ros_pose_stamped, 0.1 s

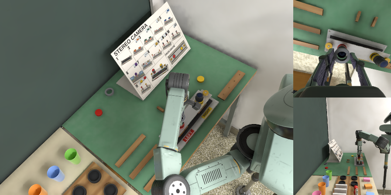R 530 -76 968, 0 0 -100, -2 -100 0, 46. Base. Camera 323 447 2007, 30 -45 -84, -91 -40 -11
pose: {position: {x: 0.5297, y: -0.0764, z: 0.9682}, orientation: {x: -1.000, y: 0.012, z: -0.001, w: 0.000}}
gripper: {position: 0.0456}
base: {forward: 0.0000, left: 0.0000, turn_left: 0.000}

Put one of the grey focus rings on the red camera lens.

pose: {position: {x: 0.5297, y: -0.0758, z: 0.9616}, orientation: {x: -1.000, y: 0.012, z: -0.002, w: 0.000}}
gripper: {position: 0.0361}
